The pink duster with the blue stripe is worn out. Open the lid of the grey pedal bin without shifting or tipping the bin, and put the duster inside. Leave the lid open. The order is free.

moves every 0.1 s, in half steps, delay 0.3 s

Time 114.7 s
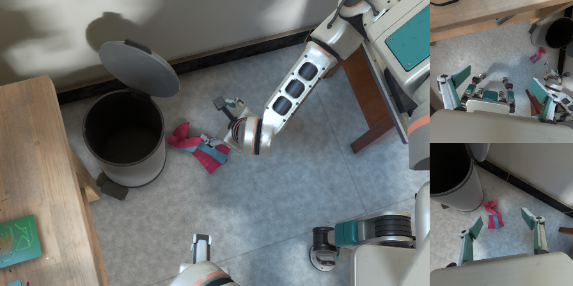C572 R530792352474587543556477580103e594690378 L509682242500600500509500600144e506621158

R561640472474500503500e515544470
R556642472477502502500
R548642475483504503500
R537640480488504501500
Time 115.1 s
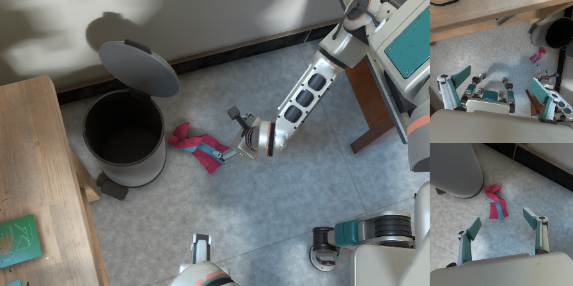C572 R540813348473592529556490583110e599695376 L509681242500600500509500600144e506621158

R523622489
R507596499e487554440
R501560503e486534462
hold
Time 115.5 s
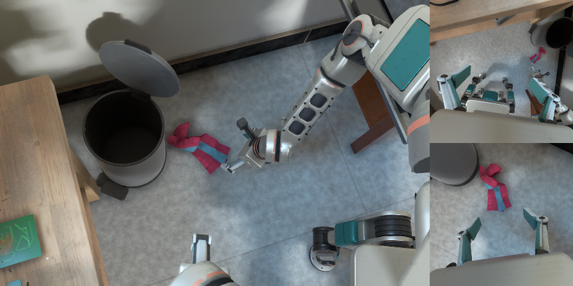C572 R547836344473594521557498582110e600704368 L509682242500600500509500600144e506621158

hold
hold
hold
hold
